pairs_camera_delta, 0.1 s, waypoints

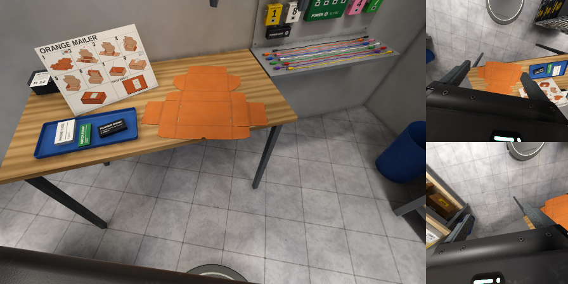R 553 -92 248, 0 61 80, -99 -10 7, 110. L 62 -198 281, 0 61 79, -99 -10 7, 110. Base. Head 7 53. Camera 696, 0 -61 -79

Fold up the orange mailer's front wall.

R: position x=+0 y=-1 z=+1 rotation rx=-0.1 ry=+0.0 rz=+0.0 | L: position x=+0 y=-1 z=+1 rotation rx=-0.1 ry=+0.0 rz=+0.0 | base forward=+59 left=+1 turn_left=+2.1 | head pan=-0.5 tilt=-0.4
